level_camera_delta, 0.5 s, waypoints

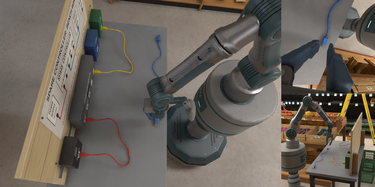R 157 885 307, 16 99 0, 99 -16 -3, 25. Base. Camera 1801, 8 90 42, 100 -8 0

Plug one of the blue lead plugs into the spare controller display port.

R506549516500501500500 B500500500
